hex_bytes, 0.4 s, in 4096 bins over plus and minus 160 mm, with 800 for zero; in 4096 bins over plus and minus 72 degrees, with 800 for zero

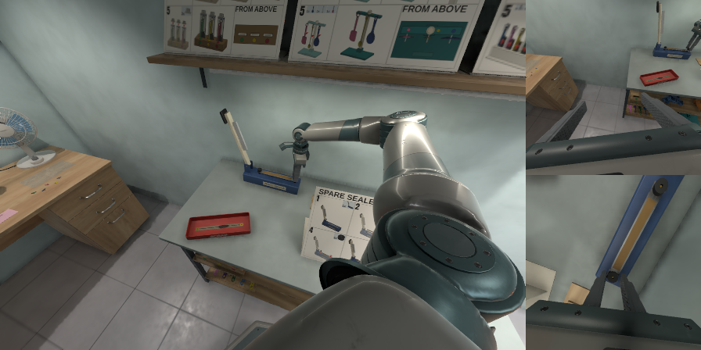R 172 637 665, 0 100 0, 3 0 100, 32. L -594 390 79, 8 64 77, 100 -9 -4, 128. Base. Head -36 43. Camera 733, 0 68 73, 100 0 0

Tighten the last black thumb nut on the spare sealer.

8068028018007FD56BC0C800800800800800800000800800800800800
